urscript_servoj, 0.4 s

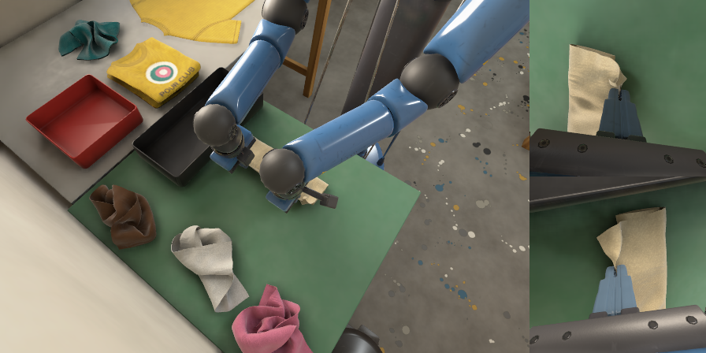R joints -12 19 73 4 -109 -78, 479 -116 847, -29 0 -96, -96 -1 29, 2. L joints -21 24 66 6 -107 -68, 481 37 847, -30 0 -95, 95 0 -30, 2. Torso joints 748. Base. Camera 763 158 1503, -38 -28 -88, -60 80 1
servoj([-0.2138, 0.3397, 1.2804, 0.0624, -1.9099, -1.3542]) # right
rq_move(249) # right
servoj([-0.3662, 0.4230, 1.1528, 0.1090, -1.8589, -1.1866]) # left
rq_move(249) # left
set_torso([0.748])
set_base([0.000, 0.000, 0.0000])

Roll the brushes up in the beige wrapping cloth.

servoj([-0.2033, 0.4164, 1.0746, 0.0800, -1.8601, -1.3605]) # right
rq_move(244) # right
servoj([-0.3528, 0.5080, 0.9269, 0.1288, -1.7920, -1.2116]) # left
rq_move(246) # left
